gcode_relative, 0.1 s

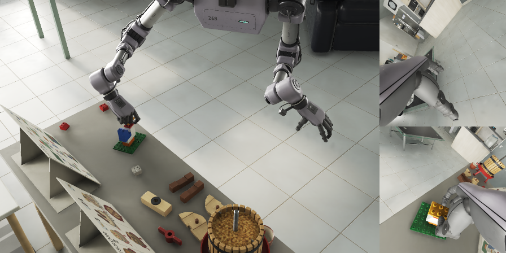R 345 -365 99, -5 -9 -100, 23 97 -10, 15, tips 15 26 108, 23 67 109, 5 45 64, -12 42 58, -28 39 52. L 203 379 111, -18 7 -98, -23 -97 -3, 96, tips 15 12 123, 26 -105 124, 5 -106 125, -16 -106 122, -40 -102 103. Base. Camera 1498 397 1212, -70 -29 -65, -34 94 -5

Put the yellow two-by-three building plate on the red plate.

T1 G91 G1 X0.0 Y-0.2 Z-0.6 A-0.7 B0.3 C-0.3 S0.0
